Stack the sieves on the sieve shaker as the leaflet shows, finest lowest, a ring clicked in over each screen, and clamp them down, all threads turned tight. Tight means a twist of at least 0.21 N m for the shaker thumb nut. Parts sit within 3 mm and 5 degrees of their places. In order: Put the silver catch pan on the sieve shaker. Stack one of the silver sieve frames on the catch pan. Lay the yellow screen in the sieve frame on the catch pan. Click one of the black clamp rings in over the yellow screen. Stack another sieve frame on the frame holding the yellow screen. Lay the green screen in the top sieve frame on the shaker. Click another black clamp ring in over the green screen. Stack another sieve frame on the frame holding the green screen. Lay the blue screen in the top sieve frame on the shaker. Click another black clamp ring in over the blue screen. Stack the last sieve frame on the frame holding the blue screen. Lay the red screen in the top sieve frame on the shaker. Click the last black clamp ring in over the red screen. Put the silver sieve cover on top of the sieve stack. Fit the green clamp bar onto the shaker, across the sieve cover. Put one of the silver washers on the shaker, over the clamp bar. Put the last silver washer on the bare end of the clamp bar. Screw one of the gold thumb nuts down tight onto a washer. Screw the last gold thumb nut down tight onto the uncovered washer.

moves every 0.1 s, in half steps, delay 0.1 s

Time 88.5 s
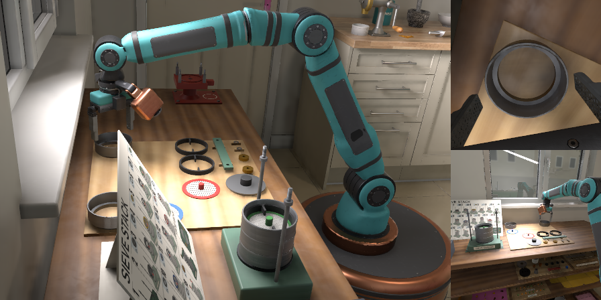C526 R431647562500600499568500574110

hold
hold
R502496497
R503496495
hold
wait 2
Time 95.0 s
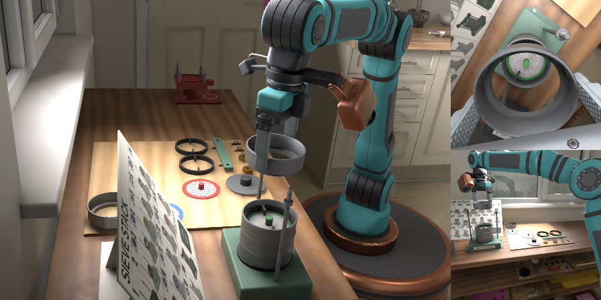C526 R530598441500600501552500585105

R505618499
R502594504
R501566503
R500536504
R501514503
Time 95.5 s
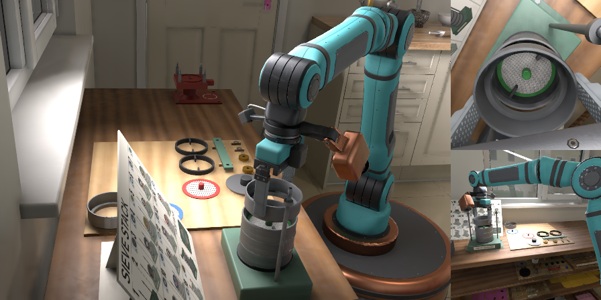C526 R531619440500600500552500585105

hold
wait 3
R500496504
hold
R499496506
hold
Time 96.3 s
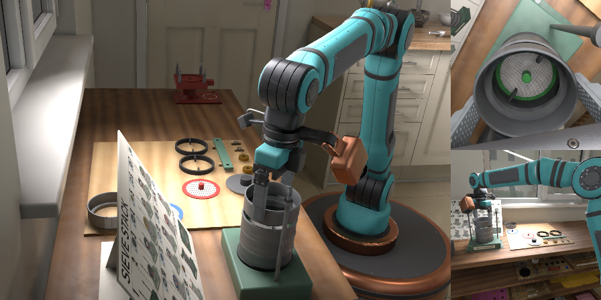C526 R531621440500600500552500585105

hold
hold
R503502502
R503510502
R503516502
R501516503
